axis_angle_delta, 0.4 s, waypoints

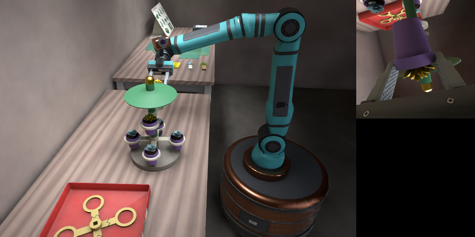R 656 -53 278, 31 87 -38, -94 34 1, 58. Base. Camera 779 913 747, -18 -81 -56, -97 22 -1

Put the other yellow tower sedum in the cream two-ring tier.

position: 1.7 4.4 0.1; rotation: 0.95 -0.30 0.01 4.5; gripper: 5.6
base: 0.0 0.0 0.0
